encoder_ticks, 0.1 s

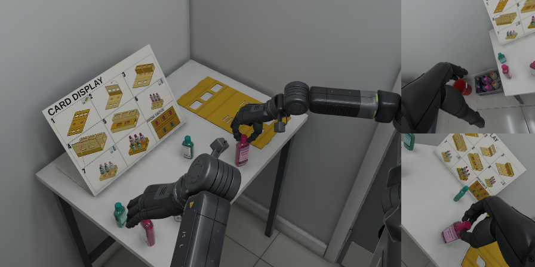R joints -48 82 49 105 75 -45 13, 445 -507 122, 13 0 -99, 99 0 13, 15, tips 16 30 124, 23 61 125, 7 59 125, -10 40 61, -21 40 55. L joints 107 10 -75 90 66 -99 75, 502 -42 313, 0 0 -100, -100 0 0, 96, tips 15 12 123, 21 -106 124, 4 -106 125, -13 -107 122, -28 -104 102. Torso joints 264. Base. Camera 273 405 1074, 23 -66 -71, -95 -32 0
1503,2985,2606,3247,2905,1535,2200,15,16,30,124,23,61,125,7,59,125,-10,40,61,-21,40,55,3262,2161,1189,3072,2799,919,2902,96,15,12,123,21,-106,124,4,-106,125,-13,-107,122,-28,-104,102,264,0,0,2048

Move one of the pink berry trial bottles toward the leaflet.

1508,3003,2605,3239,2911,1533,2209,0,16,38,122,23,58,124,6,55,123,-10,40,59,-21,39,53,3262,2162,1189,3071,2799,919,2902,96,15,12,123,21,-106,124,4,-106,125,-13,-107,122,-28,-104,102,264,0,0,2048
